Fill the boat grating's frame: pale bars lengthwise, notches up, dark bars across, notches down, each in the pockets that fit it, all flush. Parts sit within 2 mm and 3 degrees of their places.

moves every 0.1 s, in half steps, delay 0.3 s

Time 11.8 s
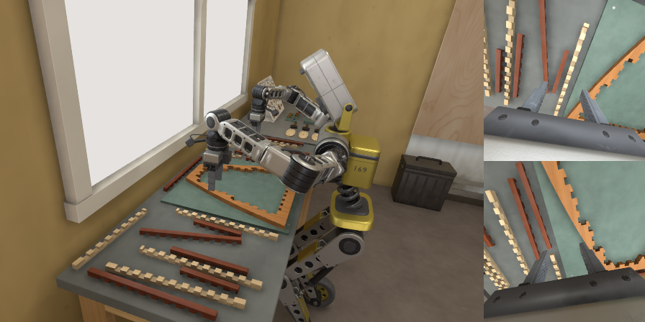C525 R528634593500600500470500405057e575591647 L489630465500600500524500597063e546594424

R514546596502502499500 L485538407498502501500
R514546596500502500500 L484536408
R513548594500504500500 L484534410
R512546583 L487532419
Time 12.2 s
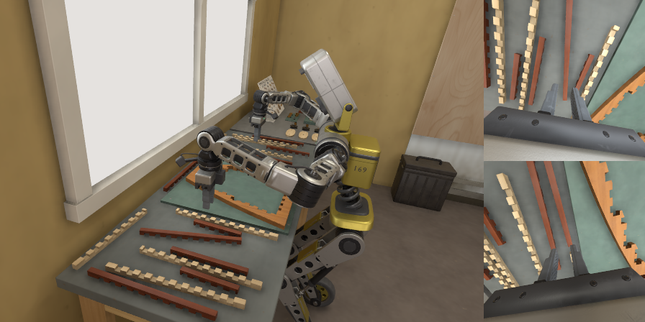C525 R532644613500600500468500405025e588598658 L486638445500600501524499597025e551601420

R511540568502502499500 L489528432
R507534550 L491520451
R504526531 L493512468
R502514513 L497506484
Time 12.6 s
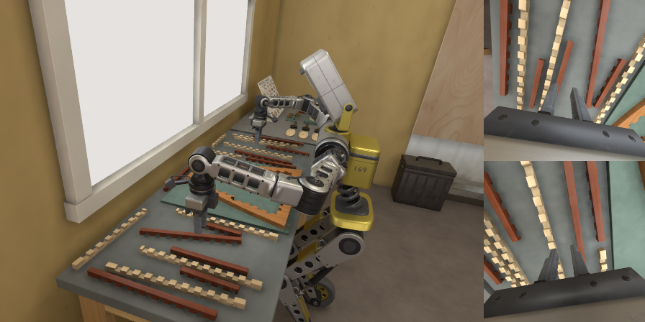C525 R535654633500600500466500406025e600604663 L482646426500600501525499597025e553605418

hold
R500500500 L500500500
hold
hold
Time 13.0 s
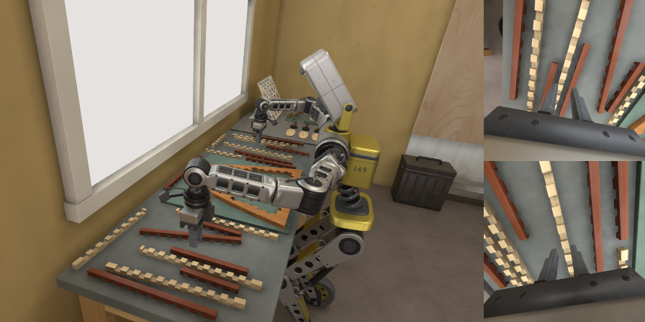C525 R536660641500600500466500406025e604607664 L481649418500600500525500597025e552605419

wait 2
R499512498
R497524499
R497532499
R497536499499500503500
R498534501
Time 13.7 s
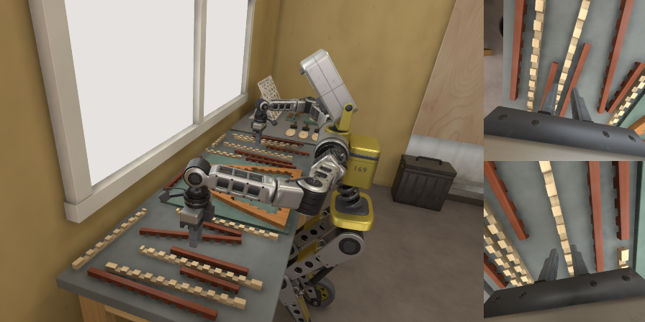C525 R536661641500600500465500406025e604607664 L481649418500600500525500597025e552605419

R500526500
R500516500
R500510500
hold
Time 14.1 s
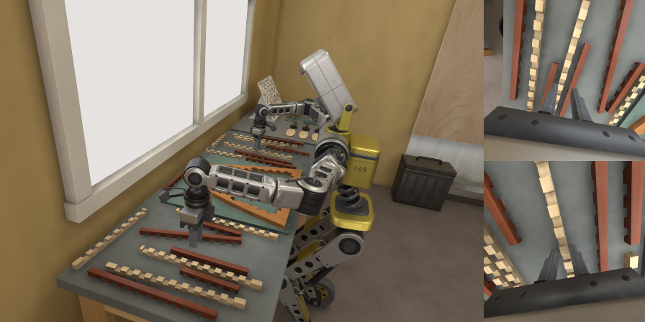C525 R535668641499600500466500406025e604609664 L481649418500600500525500597025e552605419

hold
R500500500500500500476
hold
hold
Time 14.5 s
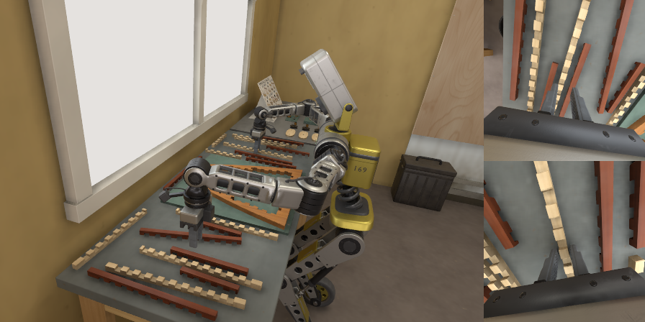C525 R535670641499600500465500406025e604610664 L481649418500600500525500597025e552605419

hold
R500496500 L498502496
R500476500 L497508481
R498452496e499476498 L495514462
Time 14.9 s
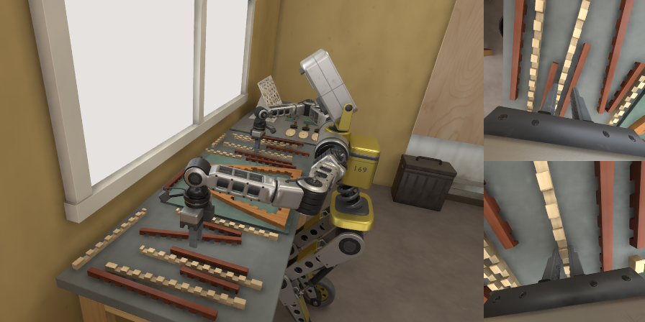C525 R535670641499600500465500406016e604610664 L481649418500600500525500597025e552605419

R494438474e484474495 L490524444
R489438445497500499500e474478493 L488530435
R484458419494500501500 L488530435
R482478400492498502500 L490530443
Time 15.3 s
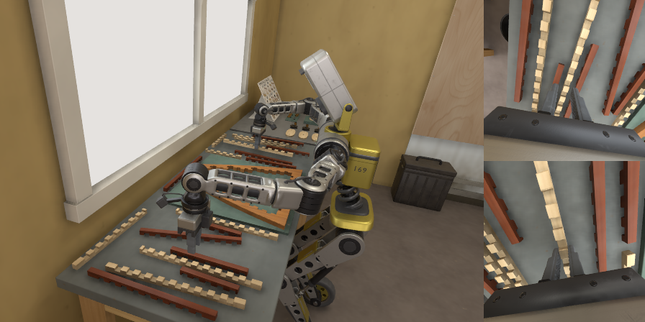C525 R535664640499600500465500406016e604608664 L480651413500600500525500597025e552605419

R480492392492498502500 L494526461
R479498390492498502500 L496522478
R480500392492498502500e436492469 L498512487
R480500392492498502500e436490465
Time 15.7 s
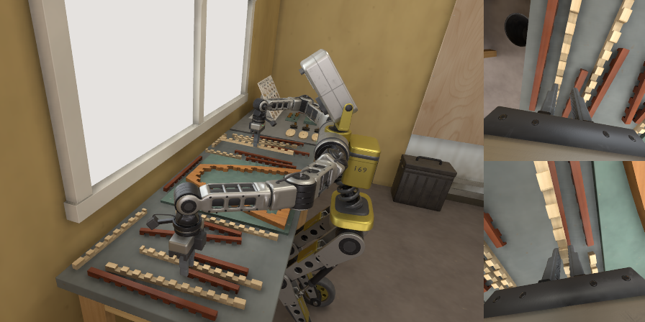C525 R531656621499600496466496406016e596604661 L477658400500600501525499597025e546604422

R480500392492498502500e436494460
R480500392491500500500e435496454
R480500392492500502500
R479498390492498502500
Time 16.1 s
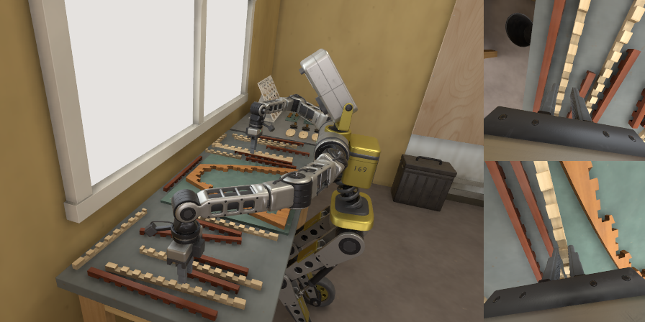C525 R527656598497600491467490406016e581603655 L477660398500600500525500597025e545604423

R479500390490498503500
R478500393490498503500
R478500393492498502500
R479500394492500502500e451500424
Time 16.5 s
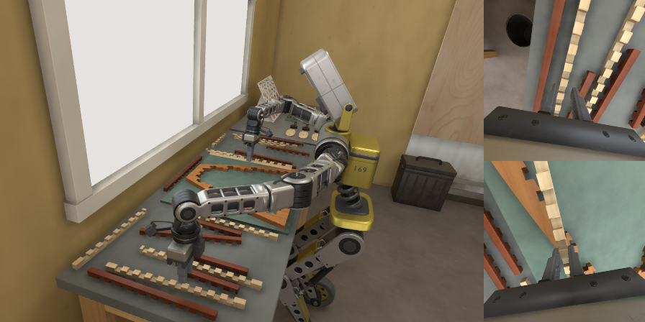C525 R521656571497599484468484407016e563602640 L477660398500600500525500597025e545604423

R482506404493500504500e462502432
R485512420495498503500e471506441
R490516444e481508458
R493518468496500502500
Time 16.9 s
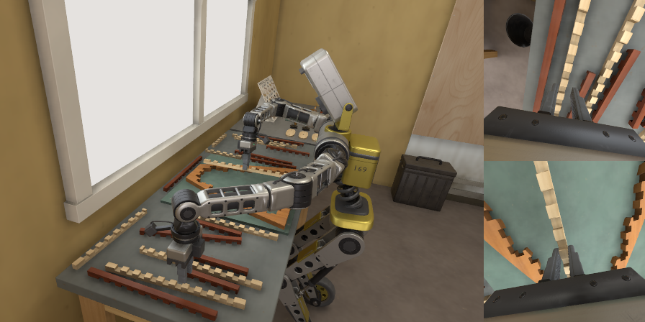C525 R517656550496598479469479407016e554603628 L477660398500600500525500597025e545604423

R497512486
hold
hold
hold
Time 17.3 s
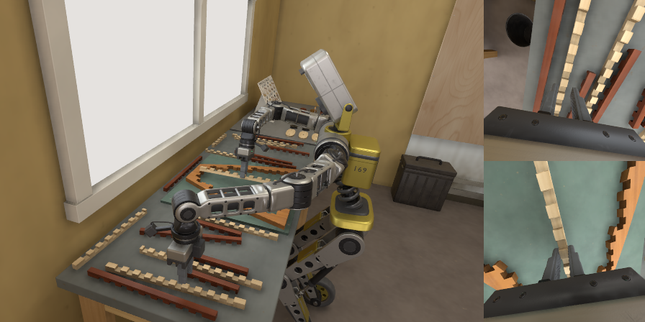C525 R515660539495597476470476408016e549605617 L477660398500600500525500597025e545605423

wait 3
R500510500 L500504500
R499518498 L500506500
R496514500 L500510500
R494506501 L500514500500502500500
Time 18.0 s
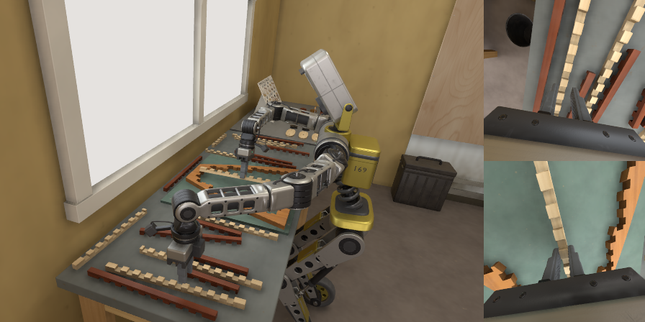C525 R515660539495597476470476408016e549605618 L477660398500600500525500597025e545605423

R494506501501500502500 L500518500
R496508502500500504500 L500520500
R499508503500500504500 L500520500
R502504504501500502500 L500520500
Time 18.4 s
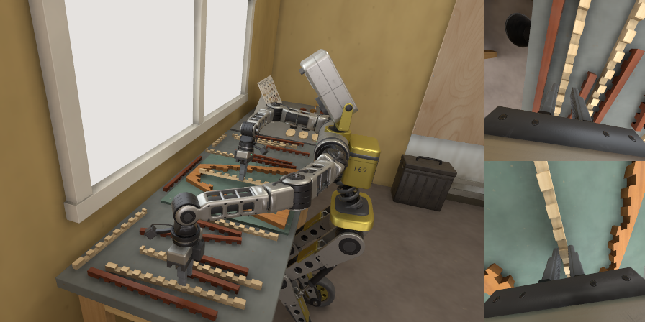C525 R514662540494597476470476408016e549606617 L477662398500600500526500597025e545605423

R504504507503500501500 L500520500
R503504510506500499500 L500520500
R501506506516500497500 L500514500
R500508504528500493500 L500510500
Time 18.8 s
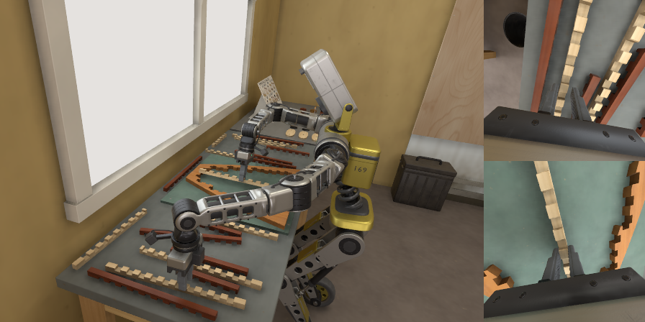C525 R514664540493597476470475408016e549607618 L477667398500600500526500597025e545606423

R499514503531500491500 L500508500
R500516500529500490500 L500506500
R500514500518500496500
R500510500
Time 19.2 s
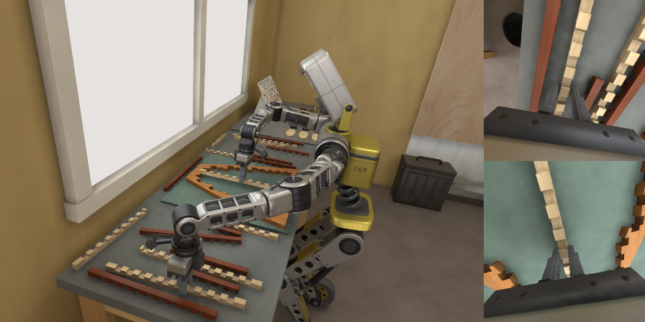C525 R514665540496599490470489405016e548605613 L477670397500600500526500597025e544607423

R500506500 L501500502499500498500
hold
hold
hold
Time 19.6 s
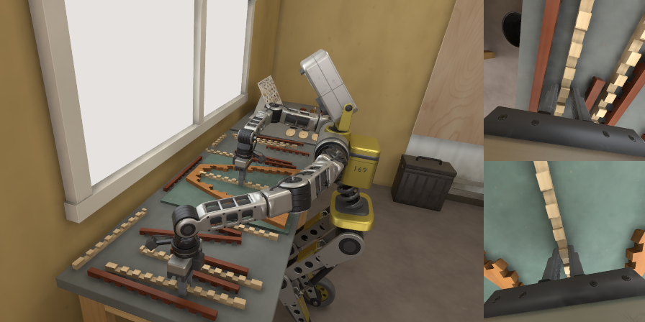C525 R514667540499600500470500405016e546604605 L477670398500600500526500597025e544608423

R500502500500500500510 L500500500500500500475
hold
hold
hold
R500488500 L500486500
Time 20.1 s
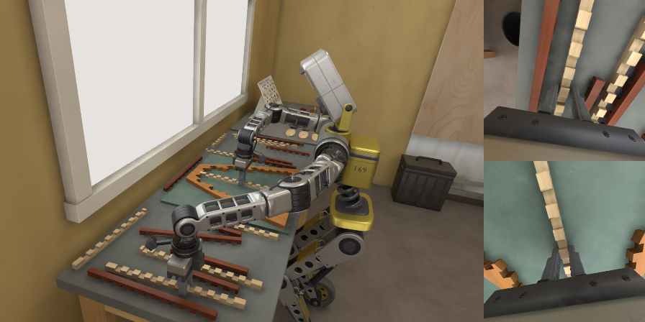C525 R514668540499600500470500405026e546604605 L477671398500600500526500597015e544608423

R500466500 L500464500
R495452516498506501500 L503444514
R486452545496518502500 L512436539503500501500
R482462571494526501500 L521446565504500500500
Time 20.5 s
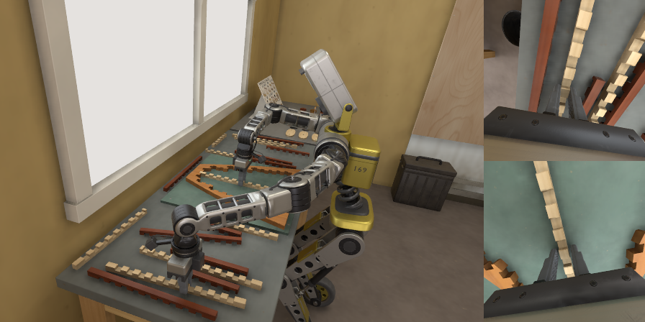C525 R514667540499600500470500405026e546604605 L477670398501600500526500597015e544607423

R477480585492532502500 L527468587504500500500
R473494589493534504500 L530486601505502497500
R474498591496534504500 L532496607508502498500
R474498593496536504500 L533500608
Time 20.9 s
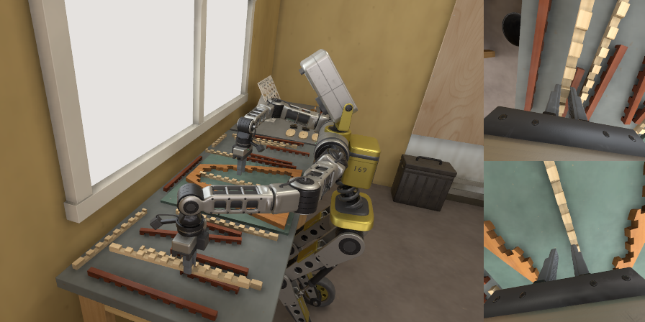C525 R512657549498600498459497409026e549599613 L480657405500600501526499597015e550606420

R474498591494536505500 L534502606508500498500
R474500591494534505500e536498556 L534502606508502498500
R474500591496534504500 L532502607508502498500
R474498591496536506500 L533502608508502498500
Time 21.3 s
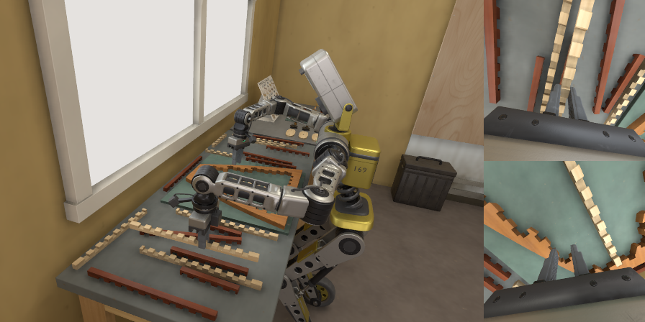C525 R507656569494600494437491423026e555600628 L487655428500600504527496596015e558610416

R474498593496536506500 L533502608507500496500
R474498593496534506500 L533502608507500496500
R474498591496534506500 L532500609508502498500
R474500591497536508500 L532502607506502499500
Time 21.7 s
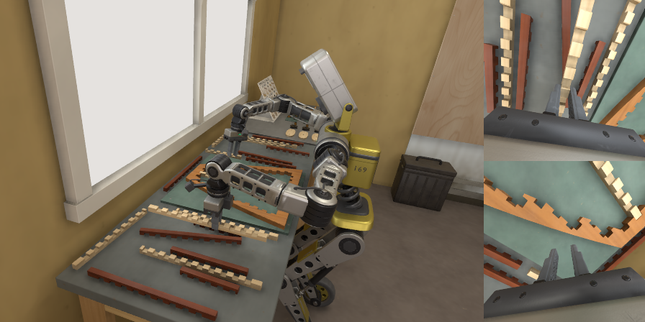C525 R501656589488599492419485443026e563600639 L494656450501600509528491596015e559611415

R474500591497536508500 L532502607506502499500e467472519
R475498590499534507500 L533500608508502498500e459466525
R474498591499534507500 L531500608508502498500e454466529
R474498591499534507500 L532502607508500498500e451466535
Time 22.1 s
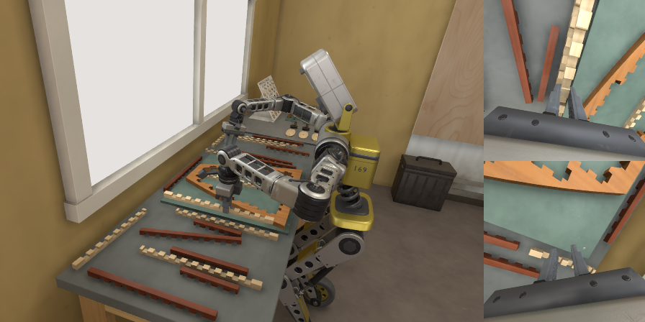C525 R496656609481598493408480467026e570602647 L502656473502599513528487595015e554608418

R474500591499534507500 L532500607508500498500
R474500593500536509500 L533500608506502499500
R474502593502536508500 L532502609506502499500
R475502586502532508500 L530506601508502498500
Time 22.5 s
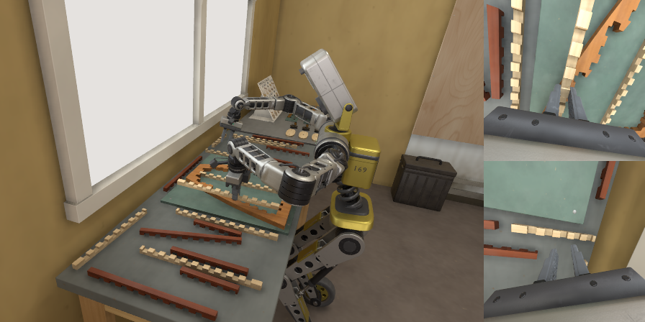C525 R489655632474597498404474495026e574603650 L510656499503598518529482594015e541598427

R478504573502528508500 L526510590e451478564
R484508557503522505500 L521514570506500499500e465478555
R488512539502516504500 L513520545e477490538
R493510521501510502500 L504516522e486504518
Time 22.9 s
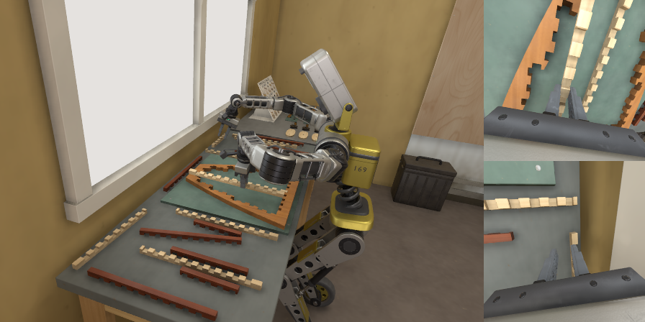C525 R485656649469595505406469517026e574604650 L517656519504598521530479593015e531594437

R497504508 L502508508e494506505
Le498502501
L500500500
hold
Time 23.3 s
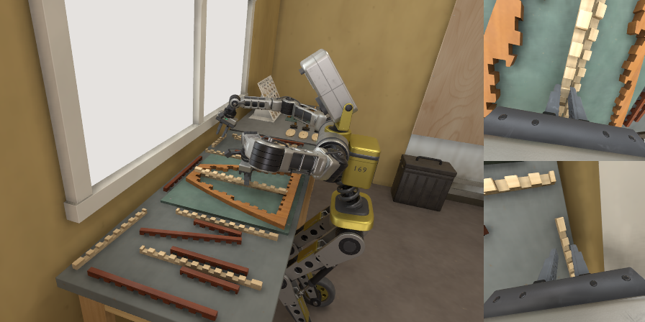C525 R482658659468594510410466529026e572606649 L520660530504597524530476592015e525592446

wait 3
R498504501 L500508500
R498508501 L502516499500502500500
R496512500 L505514497
R494514501 L507506496499500498500
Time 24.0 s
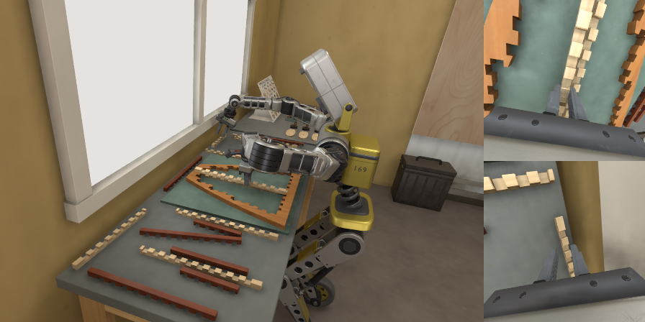C525 R482658659468594510410466529026e572606649 L520660530504597524530476592015e525592446

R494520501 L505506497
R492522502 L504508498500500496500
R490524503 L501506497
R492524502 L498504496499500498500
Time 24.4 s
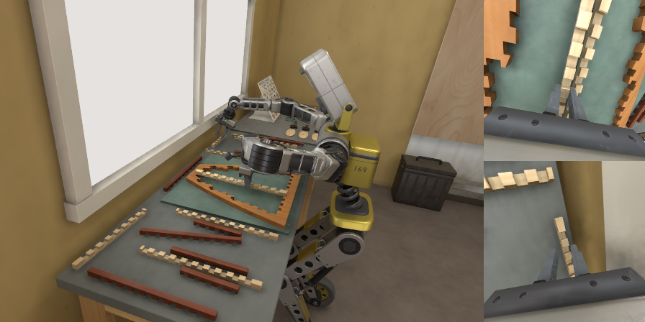C525 R481660659468594510410466529026e571607648 L521663529505597524531476592015e525593446

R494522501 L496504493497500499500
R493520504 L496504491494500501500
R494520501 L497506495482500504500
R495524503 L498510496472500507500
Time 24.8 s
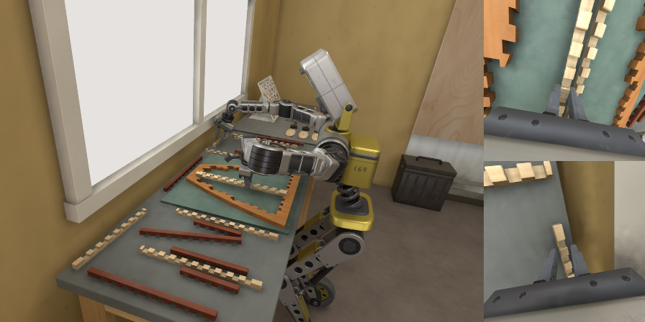C525 R480665659468594510410466529026e569610647 L521664529507597524530475592015e525594446

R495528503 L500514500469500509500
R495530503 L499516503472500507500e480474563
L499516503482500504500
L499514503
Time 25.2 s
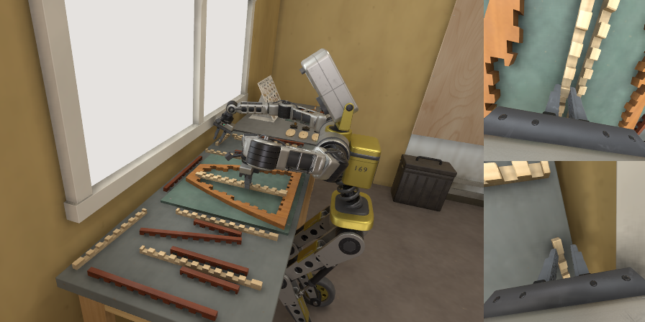C525 R479666660467594510411466529026e568611645 L521665528503599511530489595016e521590455

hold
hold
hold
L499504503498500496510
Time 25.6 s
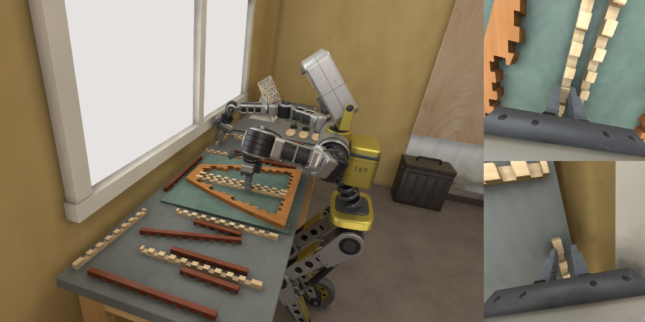C525 R478666660467594510411466529025e567611645 L521667529499600500530500595015e520588461

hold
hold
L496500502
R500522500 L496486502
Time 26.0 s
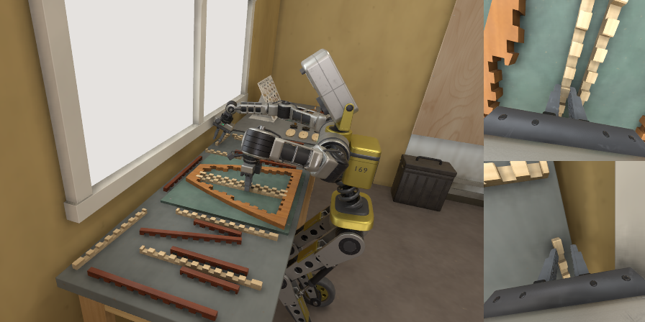C525 R478666660467594510411466529025e567611645 L521668529500600500530500595025e519588461

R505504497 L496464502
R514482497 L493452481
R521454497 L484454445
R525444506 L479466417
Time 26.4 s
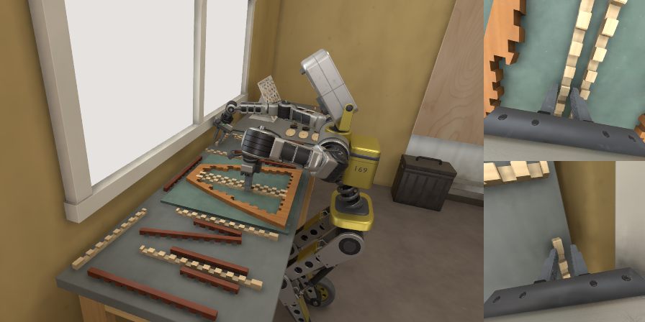C525 R479666659468594510410466529025e568610646 L521664529500600500530500595025e520587460

R529464523501502502500 L474484401
R526490534500504500500 L471498396e558528409
R519502531 L472502393
R511504517500502500500 L472500393
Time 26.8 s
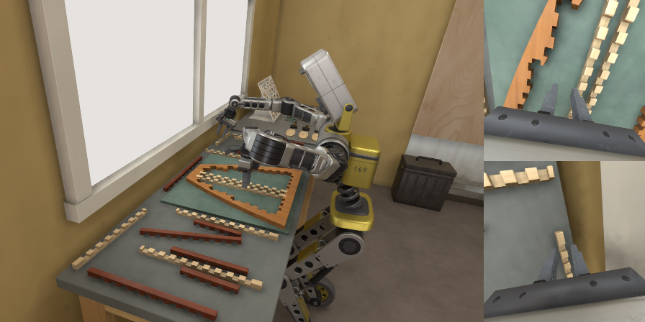C525 R483658660467594511411466529026e572607649 L517657516500600500530500595025e526587448

R504502507 L472502393
L471502392
L471502392
L471500392
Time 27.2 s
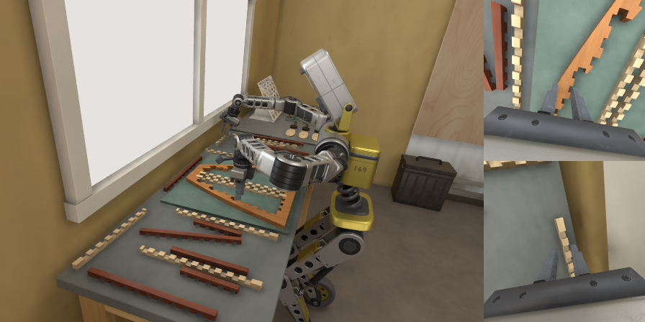C525 R487658666468594511411466531026e577606652 L510657490501600500530499595025e543598426

L469500392498500501500
L470502394
L472502393
L471500392
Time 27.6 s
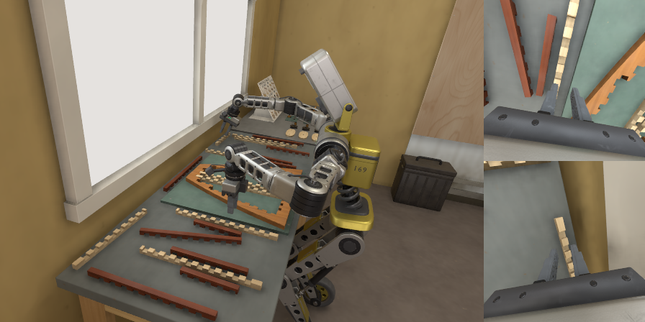C525 R487658666468594511411466531026e577606652 L504657470501600501531499595025e553606418

L469500392
L469502392
L471502392
L472504398
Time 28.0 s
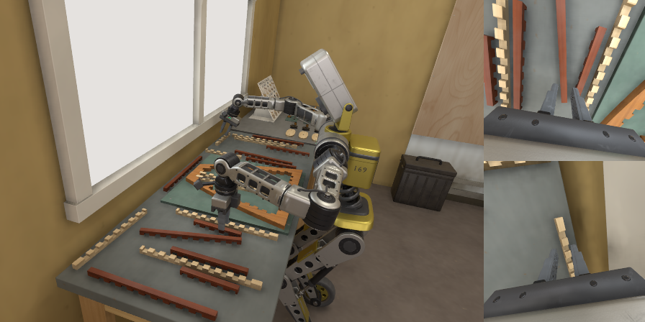C525 R487658666468594511411466531026e577606652 L498657447501600501531499595025e561612414

L474508410
L479510430
L485512452
L491510473
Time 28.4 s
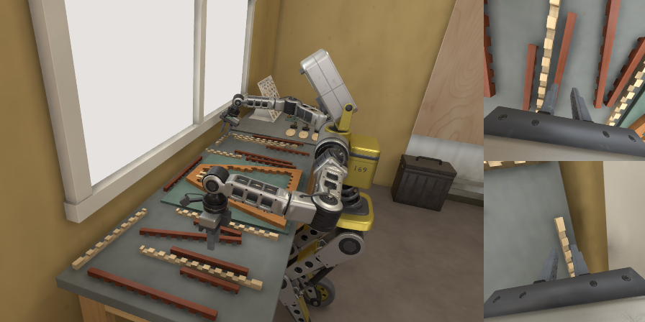C525 R487658666468594511411466531026e577606652 L492658424501600501531499595025e563613414

L495506489
hold
hold
L500500500
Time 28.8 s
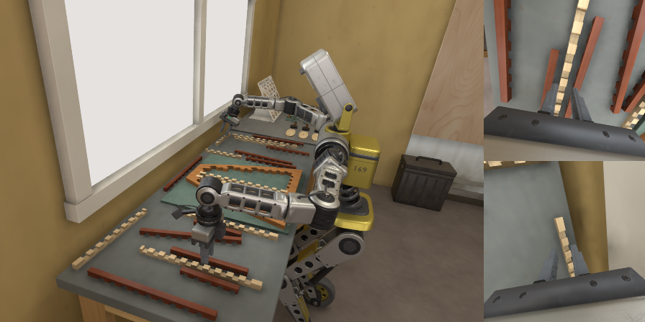C525 R487658666468594511411466531026e577606652 L489660415501600500531499595025e561612414

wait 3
R495514503
R491528504
R487540504
R486540503
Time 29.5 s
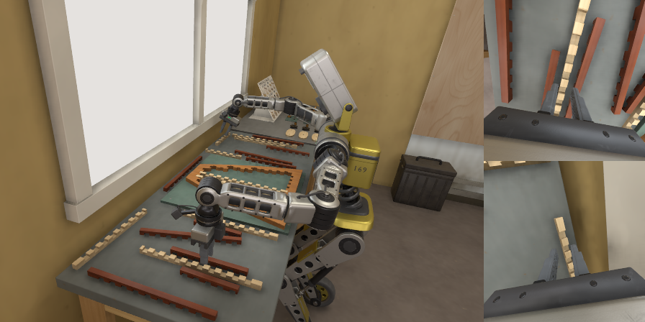C525 R487658666468594511411466531026e577606652 L489660415500600500531500595025e561612415

R487538504
R489530505
R495520503
R496510500
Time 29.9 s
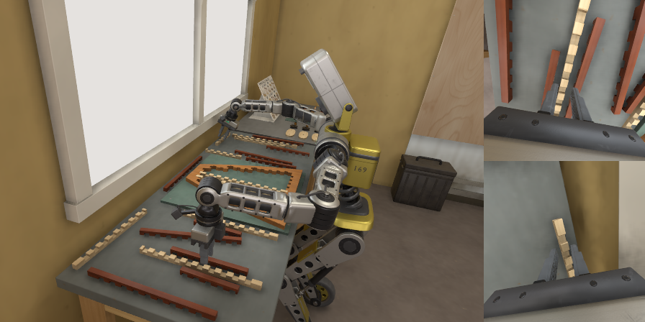C525 R484665667468594511411466531026e573610650 L489660415500600500531500595025e561612415

hold
hold
R500500500500500500475
hold
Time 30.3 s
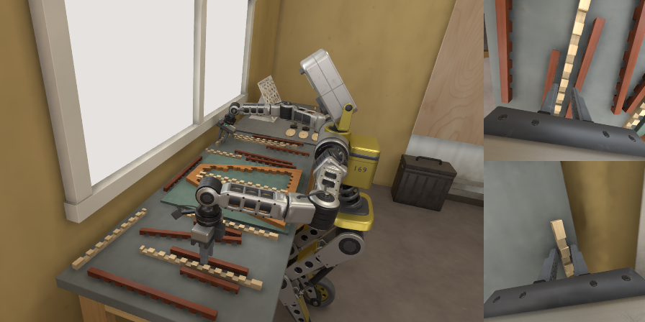C525 R483670667468594511411466531026e571612649 L489660415500600500531500595025e561612415

hold
hold
R503504501
R508486498
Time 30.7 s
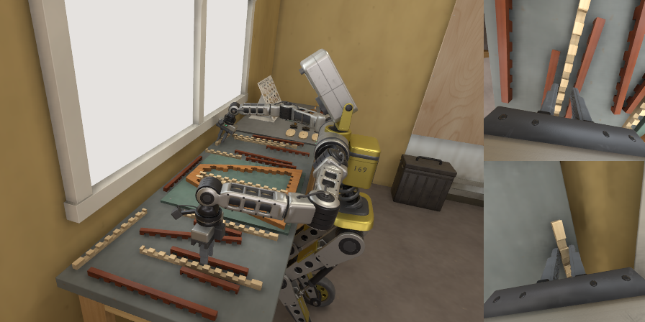C525 R483669667467594511411465531017e571612649 L489660415500600500531500595025e561612415

R517462494499498498500
R529438481499494498500
R541432466498488496500
R552450443496480493500
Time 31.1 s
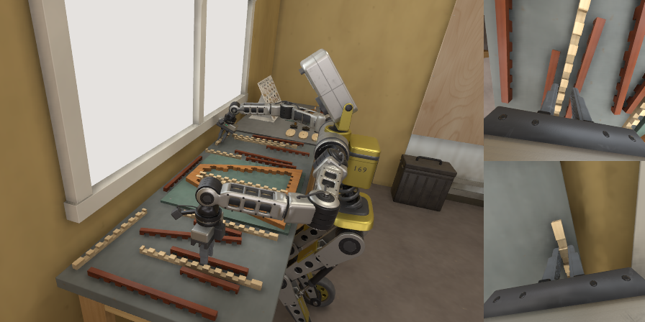C525 R484667667468594511411466530015e574610650 L489660415500600500531500595025e561612415

R560472423496470488500
R561488416496466487500
R561496416496466487500
R560498417497464486500
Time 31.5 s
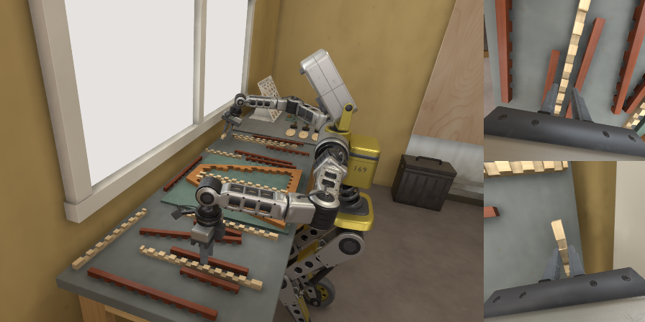C525 R493655657470595506407469520015e583605656 L489660415500600500531500595025e561612415

R560500417499464485500
R560500417499464485500e508490503
R559500420499464485500e502488499
R557500421500466487500
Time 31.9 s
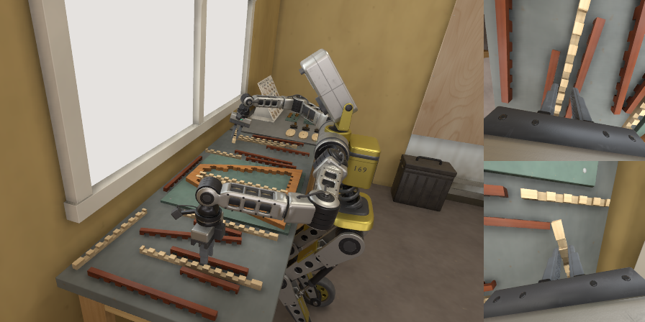C525 R506654639479598498402479495015e588604658 L489660415500600500531500595025e561612415

R557500421502466486500
R558498423504464485500
R559500424505464487500
R557500425504466489500
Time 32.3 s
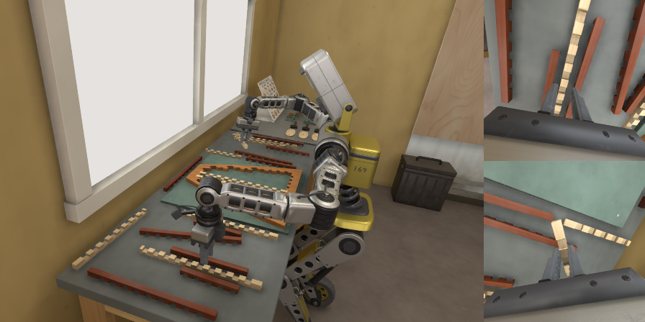C525 R518654622490599495405488470015e588602658 L489660415500600500531500595025e561612415

R555500426505466488500
R553500427505466488500e463484474
R553500427505466488500
R554498429507466488500
